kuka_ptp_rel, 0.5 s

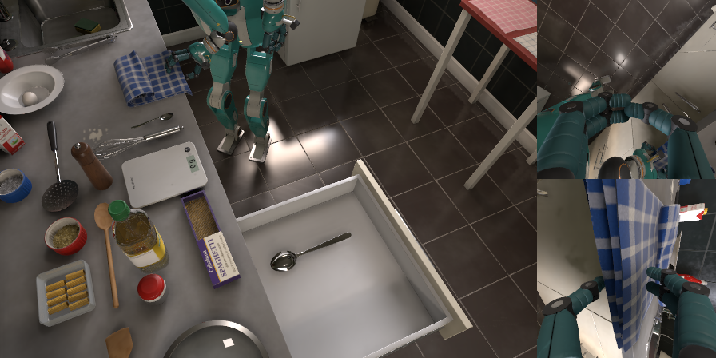R joints 132 4 -121 103 90 -93 169, 418 -64 905, 54 -67 -50, 32 -39 87, 55, tips 0 -37 146, 12 35 147, -12 35 147. L joints 88 91 -50 129 -71 97 49, 352 277 1036, 0 1 -100, 97 -23 0, 0, tips 0 6 128, 12 -3 130, -12 -3 130. Torso joints 452. Base. Camera 1309 571 1832, -51 -17 -84, -31 95 0

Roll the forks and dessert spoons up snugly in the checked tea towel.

R: PTP_REL {A1 0.39, A2 -0.07, A3 0.34, A4 0.13, A5 0.17, A6 -0.30, A7 0.35}
R: GRIP(37.7)
R: SET_thumb({thumb_x 0.0, thumb_y 7.0, thumb_z 0.0})
R: SET_index({index_x 0.0, index_y -6.8, index_z 0.1})
R: SET_middle({middle_x 0.0, middle_y -6.8, middle_z 0.1})
